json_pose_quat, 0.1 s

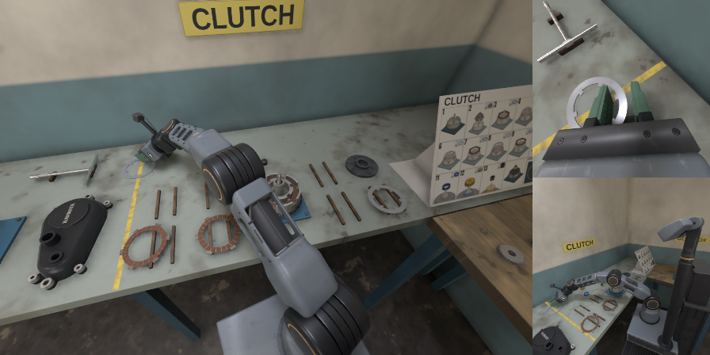R 731 284 25, 50 67 -55, 80 -60 0, 30. Base. Head -23 46. Camera 14 135 521, 64 -28 -72, -39 -92 0
{"arm": {"position": [0.731, 0.284, 0.025], "rotation": [0.212, -0.786, -0.396, -0.424], "gripper": 0.030}, "base": [0.000, 0.000, 0.000], "head": [-0.405, 0.799]}

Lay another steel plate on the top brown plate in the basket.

{"arm": {"position": [0.731, 0.284, 0.021]}}
